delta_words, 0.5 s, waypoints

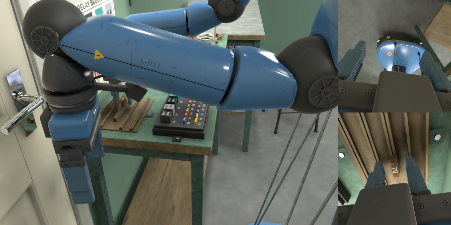R -167 445 851, 0 100 0, -98 0 21, 38. L -139 315 360, 0 100 0, -5 0 100, 94. Base. Camera 1303, -2 51 86, 100 4 0

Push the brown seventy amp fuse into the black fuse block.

R down 1 close 38 L right 0 B500500500
